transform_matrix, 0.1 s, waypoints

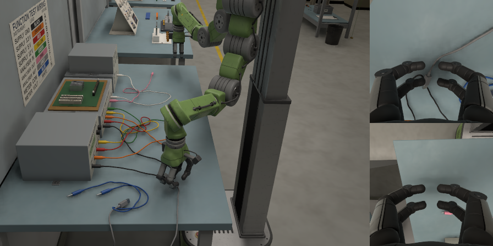R 253 -544 86, 0 0 -100, -1 100 0, 20, tips 19 -18 131, 18 18 131, -18 18 130, -18 -18 131. L 296 485 23, -4 -5 -100, 62 78 -6, 23, tips 19 19 131, 18 -19 130, -18 -19 131, -18 20 130. Base. Camera 354 1445 781, -7 -87 -49, -100 5 5
right matrix: -1.000 -0.011 -0.002 0.253 -0.011 1.000 -0.001 -0.544 0.002 -0.001 -1.000 0.086; gripper: 0.020; thumb: 0.019 -0.018 0.131; index: 0.018 0.018 0.131; middle: -0.018 0.018 0.130; ring: -0.018 -0.018 0.131
left matrix: -0.783 0.621 -0.038 0.296 0.623 0.781 -0.047 0.485 0.000 -0.061 -0.998 0.023; gripper: 0.023; thumb: 0.019 0.019 0.131; index: 0.018 -0.019 0.130; middle: -0.018 -0.019 0.131; ring: -0.018 0.020 0.130
base: 0.000 0.000 0.000

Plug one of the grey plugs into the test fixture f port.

right gripper: 0.021; index: 0.018 0.019 0.131; ring: -0.018 -0.019 0.131
left matrix: -0.643 0.760 -0.095 0.295 0.766 0.637 -0.085 0.486 -0.004 -0.127 -0.992 0.020; gripper: 0.022; index: 0.018 -0.020 0.131; middle: -0.018 -0.019 0.130
